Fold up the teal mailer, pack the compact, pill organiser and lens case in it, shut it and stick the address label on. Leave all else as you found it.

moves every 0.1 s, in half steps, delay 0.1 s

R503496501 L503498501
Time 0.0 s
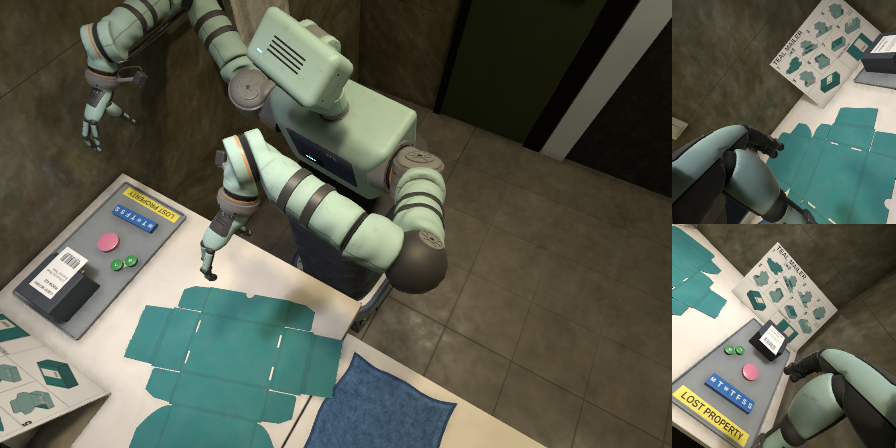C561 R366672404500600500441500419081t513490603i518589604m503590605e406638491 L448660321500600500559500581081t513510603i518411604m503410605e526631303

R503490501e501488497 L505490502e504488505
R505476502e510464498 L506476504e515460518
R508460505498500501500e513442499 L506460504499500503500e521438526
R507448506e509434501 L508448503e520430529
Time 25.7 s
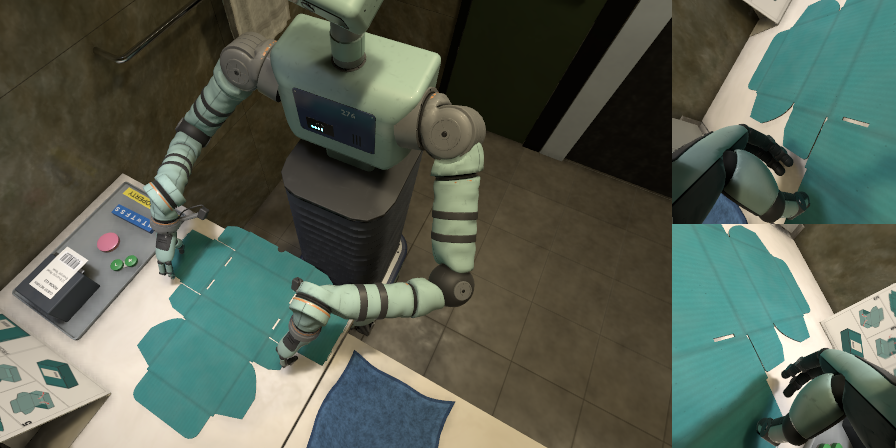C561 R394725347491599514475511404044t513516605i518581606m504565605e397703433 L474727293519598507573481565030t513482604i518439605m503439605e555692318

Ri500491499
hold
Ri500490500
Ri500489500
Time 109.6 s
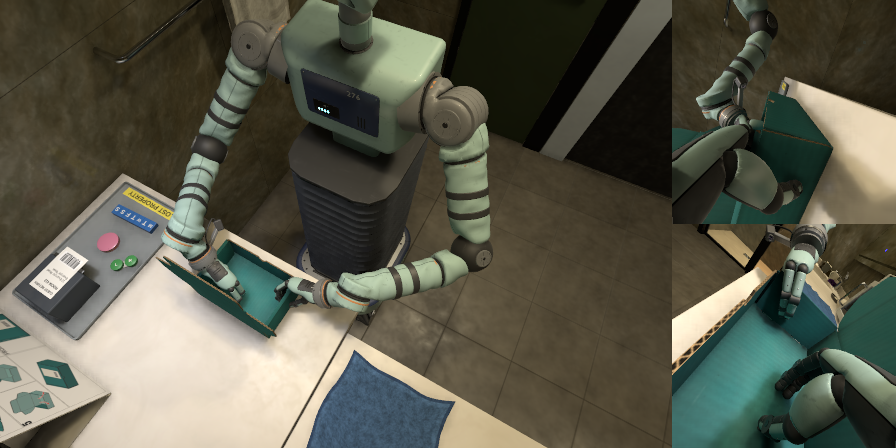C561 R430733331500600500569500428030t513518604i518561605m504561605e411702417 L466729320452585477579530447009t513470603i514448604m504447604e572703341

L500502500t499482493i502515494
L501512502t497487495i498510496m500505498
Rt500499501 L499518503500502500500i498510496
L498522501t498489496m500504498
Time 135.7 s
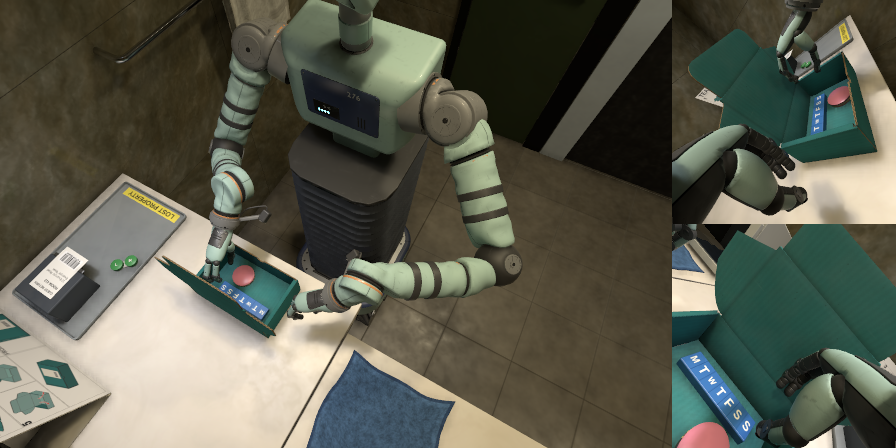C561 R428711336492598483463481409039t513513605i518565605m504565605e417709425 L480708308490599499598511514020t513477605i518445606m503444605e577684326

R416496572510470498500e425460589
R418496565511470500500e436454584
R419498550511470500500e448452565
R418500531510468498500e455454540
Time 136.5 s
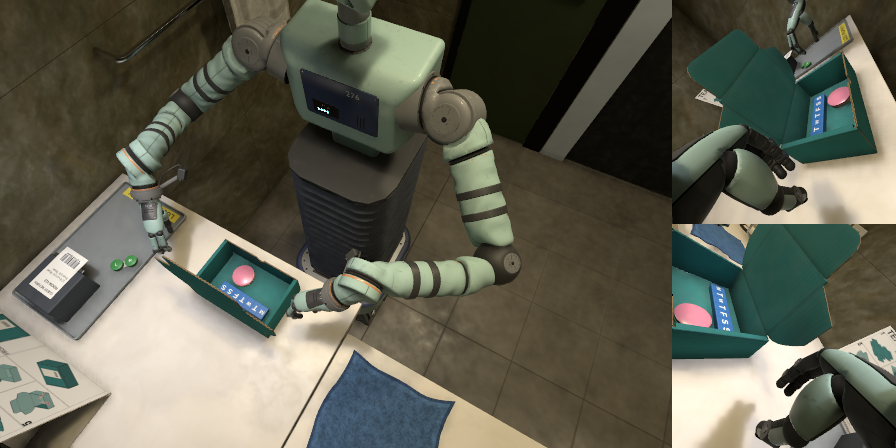C561 R390711354500600495511495401040t513513605i518565605m504565605e392692448 L479708308490599499598510514020t513477605i518445606m503444605e577684326

R413516486506476500500
R409526496504486500500
R407534503503494501500
R413536507
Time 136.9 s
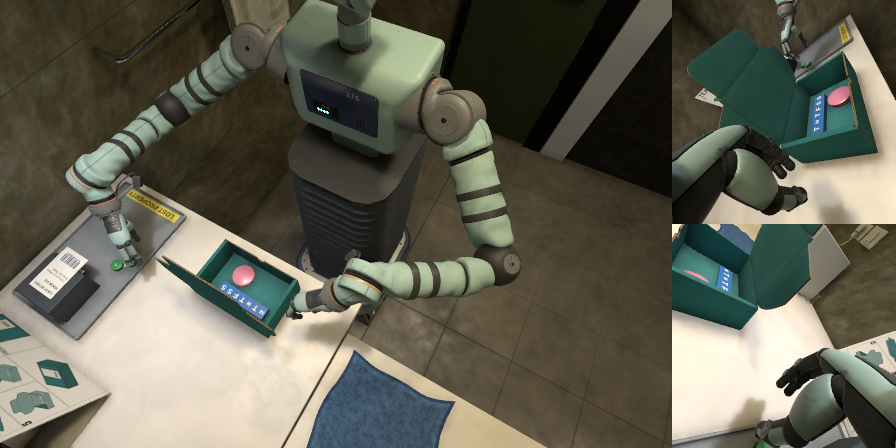C561 R370715350501600500529499404040t513513605i518565605m504565605e388685438 L479708308490599499598510514020t513477605i518445606m503444605e577684326

R447522507
R484506504500500504500
hold
hold
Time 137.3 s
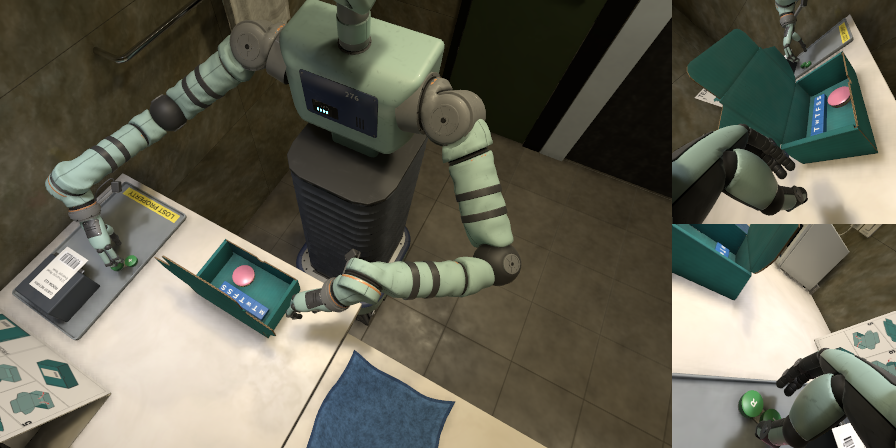C561 R357721351501600500530499405040t513513605i518565605m504565605e388684433 L479708308490599499598510514020t513477605i518445606m503444605e577684326

hold
hold
hold
R504498500
hold
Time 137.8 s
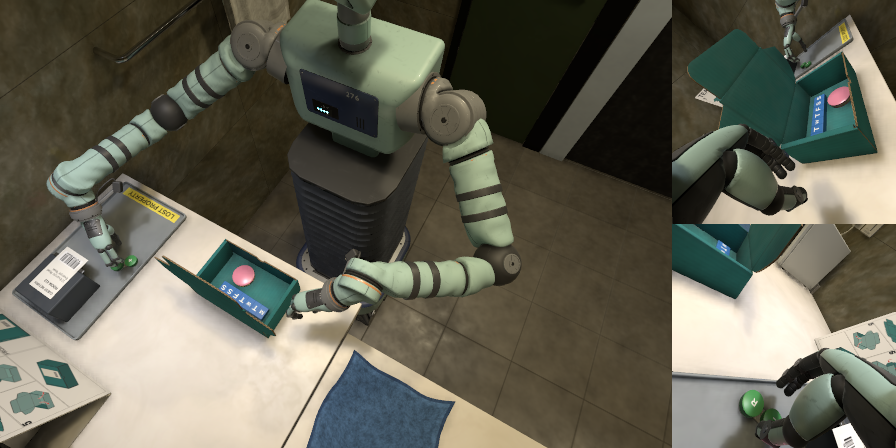C561 R357721351500600500530500405040t513513605i518565605m504565605e388684433 L479708308490599499598510514020t513477605i518445606m503444605e577684326

hold
hold
R495520491500492500500
R489542483502488499500
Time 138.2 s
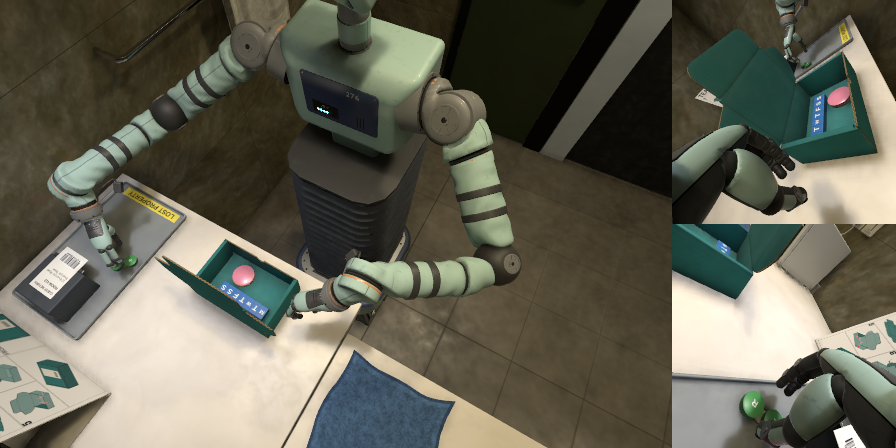C561 R357722351500600500531500405040t513513605i518565605m504565605e388684433 L479708309490599499598510514020t513477605i518445606m503444605e577684326

R492546486502490499500
R497538493
R500520500
hold
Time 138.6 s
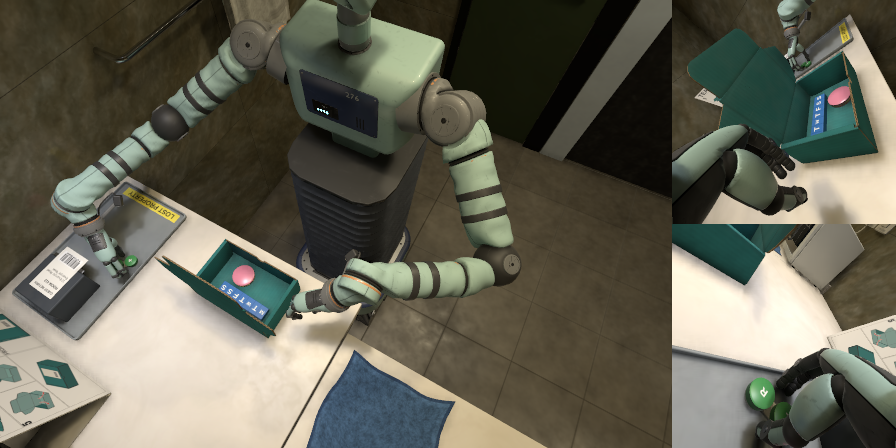C561 R356732348501600500537500407040t513513605i518565605m504565605e390684425 L479708308490599499598510514020t513477605i518445606m503444605e577684326

hold
R503496501t500504500i500497500m500497500
Rt500506500i500495500m500495500
Ri500495500m500495500
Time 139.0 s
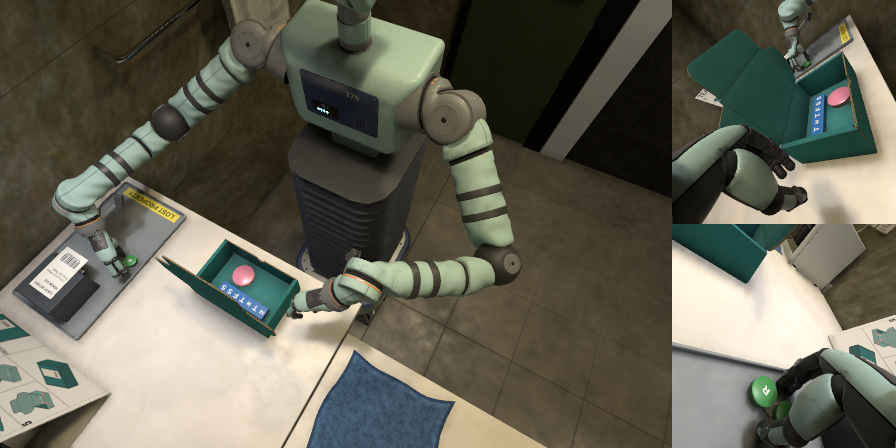C561 R356732348500600500536500407037t513515605i518564606m504564605e391684425 L479708309490599499598510514020t513477605i518445606m503444605e577684326

Rt500505500i500494500m500495500
Rt500504500i500494500m500495500
Rt500504500i500494500m500495500
Rt500505500i500494500m500495500
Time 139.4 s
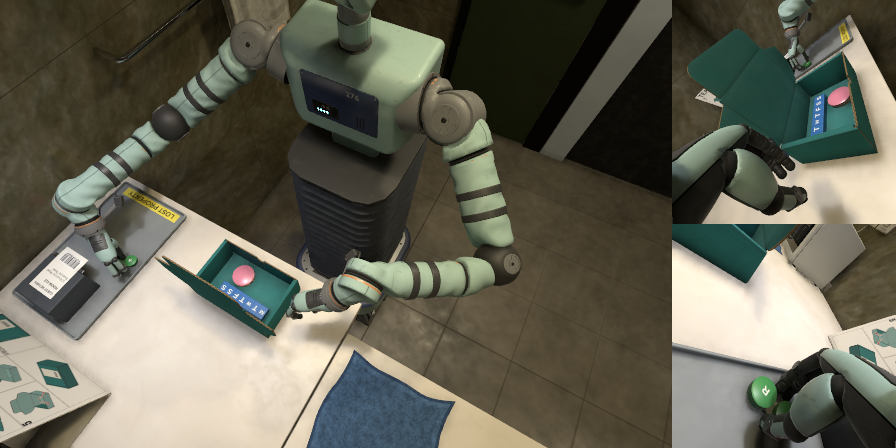C561 R356732348500600500536500407024t513520605i518557606m504558605e391684425 L479708308490599499598510514020t513477605i518445606m503444605e577684326

Rt500505500i500494500m500495500
Rt500505500i500494500m500495500
Rt500500499i500494500m500495500
Rt500505498i500496498m500499499
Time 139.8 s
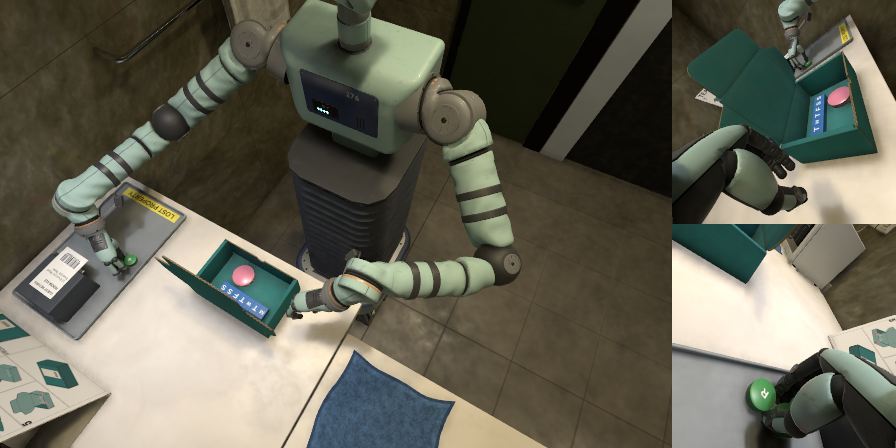C561 R356732348500600500536500407015t513524605i518551606m504553606e391684425 L479708308490599499598510514020t513477605i518445606m503444605e577684326

Rt501513496i500493497m500498498
Rt502521493i499491495m500496497
Ri499490496m500495498
R503494501i499489496m500494498
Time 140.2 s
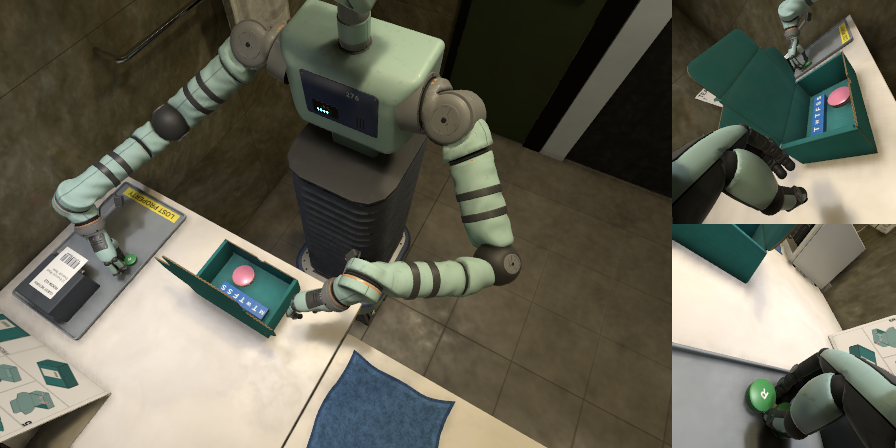C561 R356732348500600500536500407011t513527604i517549605m504552605e391684425 L479708308490599499598510514020t513477605i518445606m503444605e577684326

R508476503
R515456507t501516495i500490496m500493497
R527444515
R538442520
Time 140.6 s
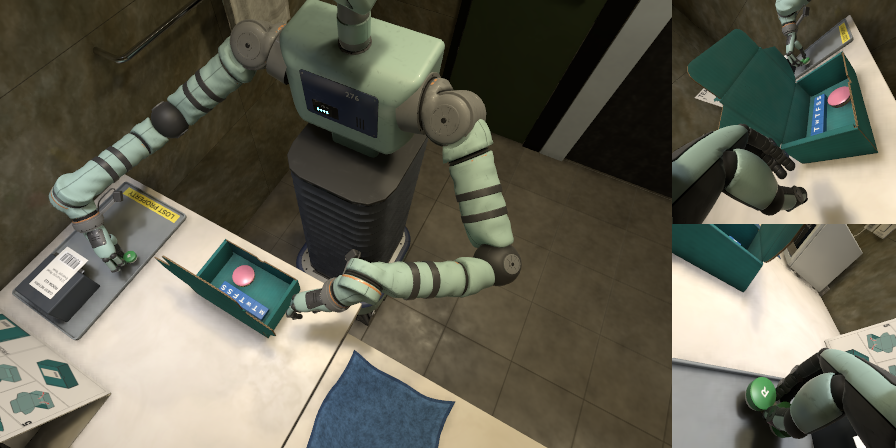C561 R358726349500600500536500407010t514528604i517548605m504553605e390684427 L479708308490599499598510514020t513477605i518445606m503444605e577684326

R527464515
hold
R503496501t499516494i501492497
hold
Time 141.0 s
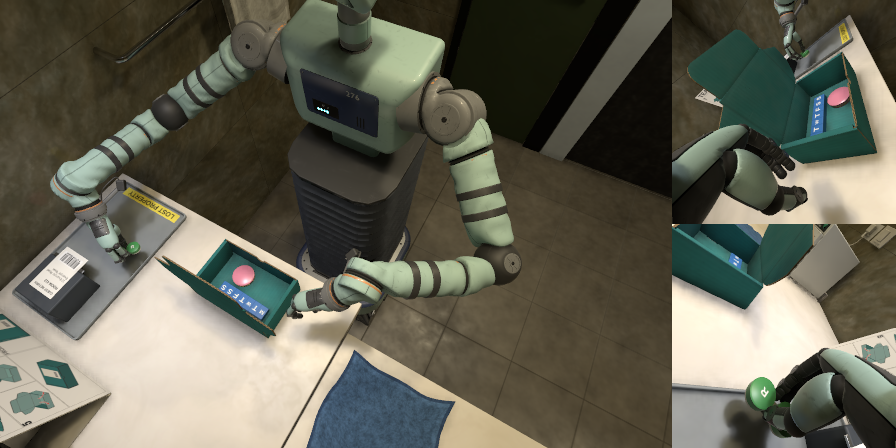C561 R362720351500600500536500407010t514528604i517547604m504552605e388684434 L480708309490599499598510514020t513477605i518445606m503444605e577684326

R509494501e506508498
R545486506503508501500
R583480509504518500500
R599476512504520500500
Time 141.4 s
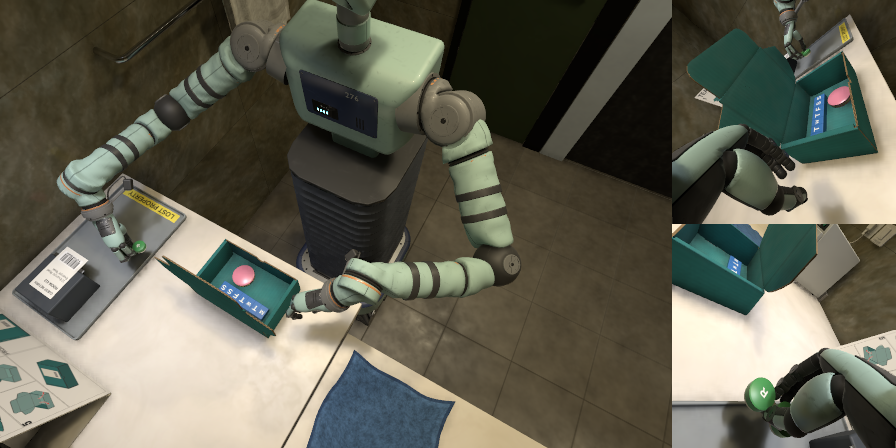C561 R369718352500600502532502405010t514527604i518547605m504553605e389686436 L479708308490599499598510514020t513477605i518445606m503444605e577684326

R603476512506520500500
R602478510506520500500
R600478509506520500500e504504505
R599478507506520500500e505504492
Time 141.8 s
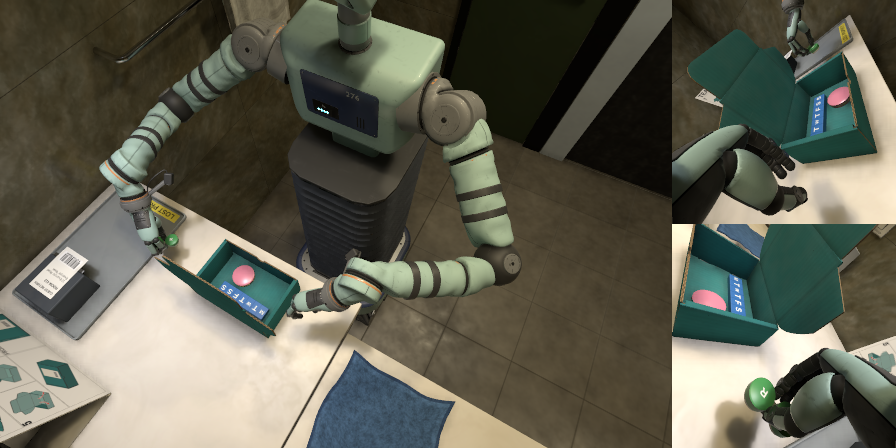C561 R391714354499600506517507402010t514528604i518547605m504553605e389688444 L480708308490599499598510514020t513477605i518445606m503444605e577684326

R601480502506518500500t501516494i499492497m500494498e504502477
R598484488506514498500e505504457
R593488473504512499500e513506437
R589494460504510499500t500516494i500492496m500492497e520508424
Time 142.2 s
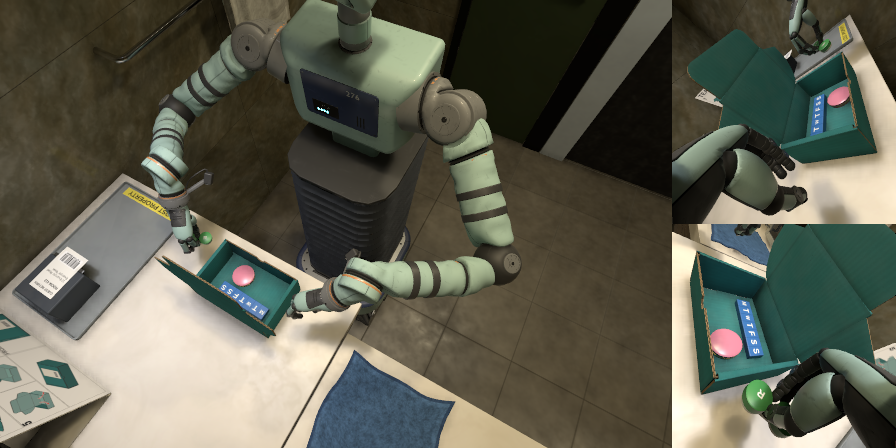C561 R412711353500599511504511401006t515530603i517544604m504553605e390689439 L480708309490599499598510514020t513477605i518445606m503444605e577684326

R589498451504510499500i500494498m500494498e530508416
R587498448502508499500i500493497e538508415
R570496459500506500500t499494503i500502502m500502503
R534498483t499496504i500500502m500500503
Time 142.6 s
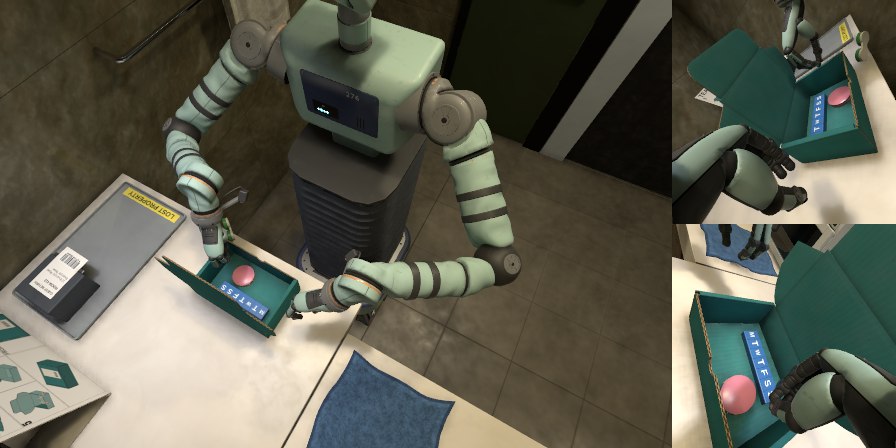C561 R431711342501599514497514401000t513537601i518544604m504545603e396690421 L480708308490599499598510514020t513477605i518445606m503444605e577684326

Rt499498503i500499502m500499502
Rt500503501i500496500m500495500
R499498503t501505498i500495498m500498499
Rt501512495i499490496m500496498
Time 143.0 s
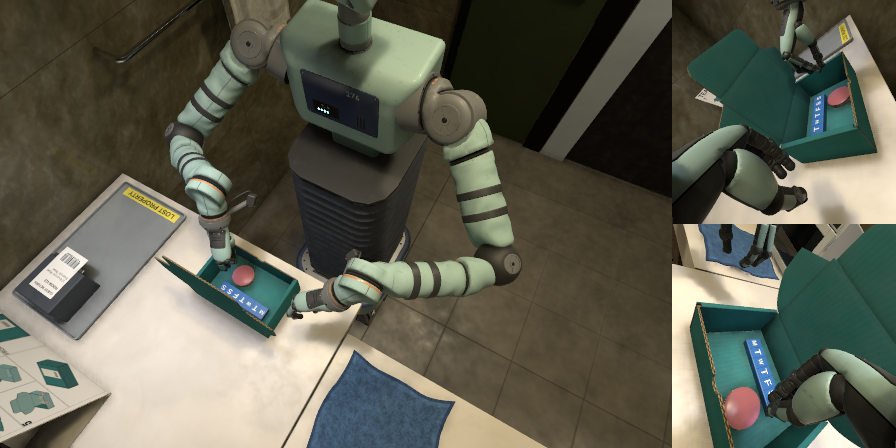C561 R434711341501599513497513401000t512534605i518543606m504544605e398690417 L480708308490599499598510514020t513477605i518445606m503444605e577684326

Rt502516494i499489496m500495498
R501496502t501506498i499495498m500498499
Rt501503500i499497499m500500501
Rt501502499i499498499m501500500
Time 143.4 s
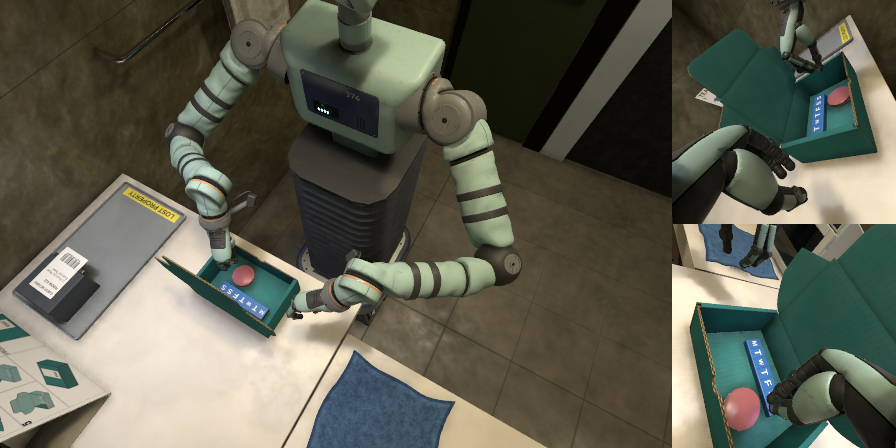C561 R434711341501599513497513401000t512537604i518542605m503542604e398691417 L480708308490599499598510514020t513477605i518445606m503444605e577684326

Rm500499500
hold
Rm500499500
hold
